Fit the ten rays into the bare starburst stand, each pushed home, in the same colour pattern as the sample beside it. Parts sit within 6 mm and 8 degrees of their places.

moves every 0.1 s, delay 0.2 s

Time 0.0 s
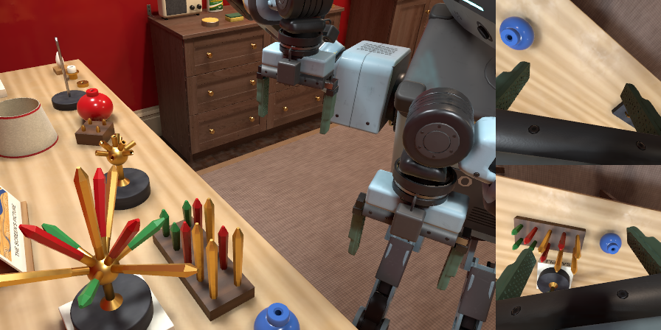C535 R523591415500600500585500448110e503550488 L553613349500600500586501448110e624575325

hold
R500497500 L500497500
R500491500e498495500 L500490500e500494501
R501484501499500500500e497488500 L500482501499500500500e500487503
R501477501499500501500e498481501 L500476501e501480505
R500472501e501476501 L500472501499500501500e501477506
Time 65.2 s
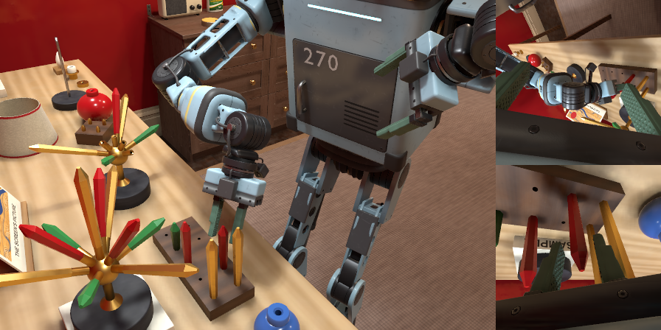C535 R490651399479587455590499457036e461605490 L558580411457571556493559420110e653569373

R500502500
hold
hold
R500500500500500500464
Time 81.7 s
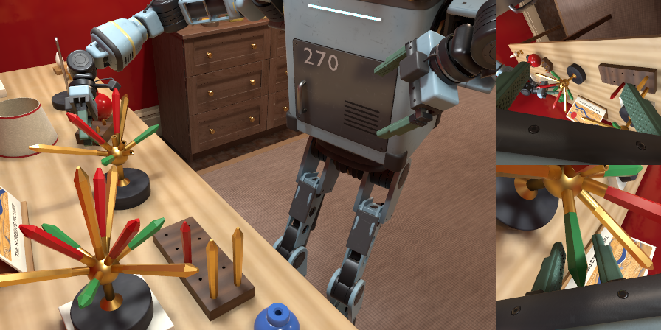C535 R401640477516560422510420441036e447582567 L558580411457571556493559420110e653569373

R499495507501500500500
R497488514
R496477520
R497468522
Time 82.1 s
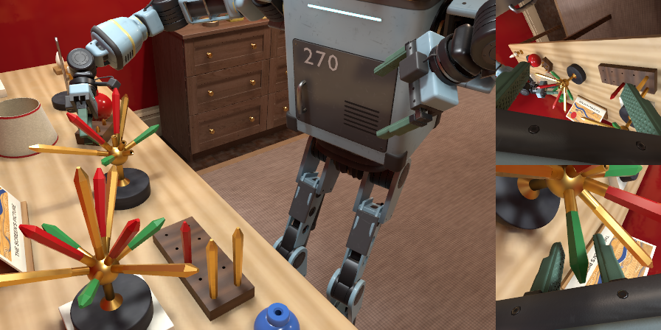C535 R400638479516560422510420440036e448581568 L558580411457571556493559420110e653569373

R501458513501498501500
R508453502502497503500
R516454490504495506500
R523461481506492508500
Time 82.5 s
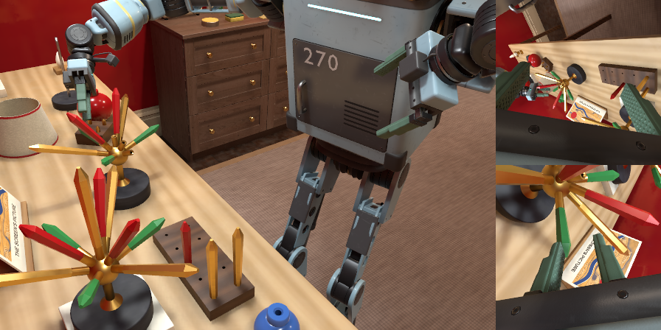C535 R400623486517561423512421440036e450572574 L558580412457571556493559420110e653569373

R529473472507490510500
R533485467508489511500
R535494464508489511500
R535500463508489511500e488512476
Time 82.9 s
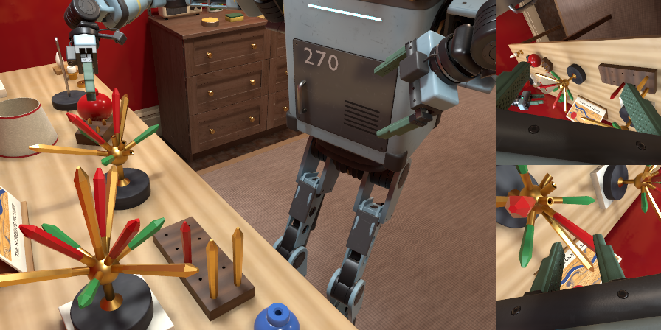C535 R411608477517571431529430435036e450568576 L558580411457571556493559420110e653569373

R535506463508489512500e487513471
R535510463507489512500e487514465
R535513463507489511500
R534515464508490511500
